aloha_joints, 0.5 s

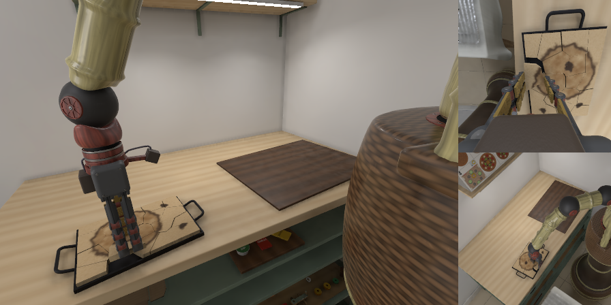R joints -67 39 36 76 -1 29 -39, 267 566 65, 0 0 -100, 96 28 0, 44. Torso joints 410. Base. Camera -141 433 385, 91 -21 -36, -25 -97 -5
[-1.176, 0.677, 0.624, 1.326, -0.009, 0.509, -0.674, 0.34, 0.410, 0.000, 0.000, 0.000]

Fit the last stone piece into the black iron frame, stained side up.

[-1.187, 0.711, 0.618, 1.298, -0.001, 0.509, -0.690, 0.29, 0.410, 0.000, 0.000, 0.000]
